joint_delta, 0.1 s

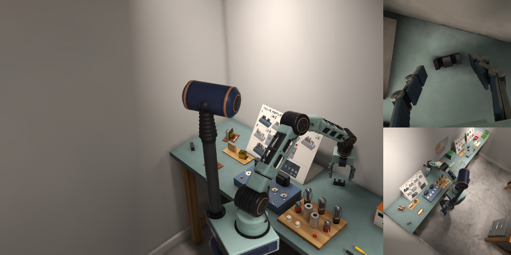R joints -27 48 -19 83 28 46 -52, 622 179 65, 12 13 -98, 74 -68 0, 81. Torso joints 386. Base. Camera -463 -996 1420, 23 80 -55, 94 -34 -10

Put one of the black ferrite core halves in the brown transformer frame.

R498502500503500493501500
